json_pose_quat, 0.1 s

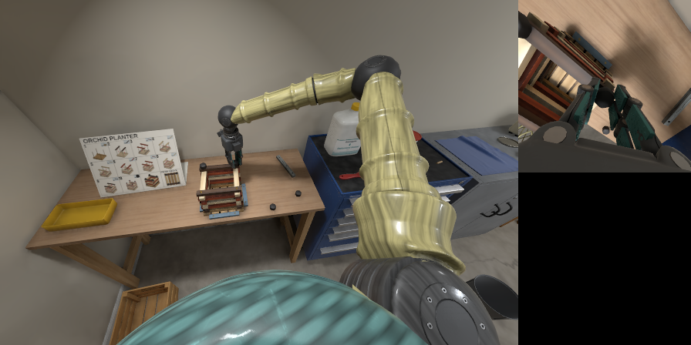R 760 -233 178, 0 0 -100, 11 -99 0, 27. Base. Head -27 46. Camera 122 -38 781, 62 -32 -72, -45 -89 0
{"arm": {"position": [0.760, -0.233, 0.178], "rotation": [0.002, -0.999, -0.054, 0.001], "gripper": 0.027}, "base": [0.000, 0.000, 0.000], "head": [-0.472, 0.803]}

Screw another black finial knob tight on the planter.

{"arm": {"position": [0.759, -0.231, 0.176], "rotation": [0.002, -0.986, 0.168, 0.001], "gripper": 0.000}}
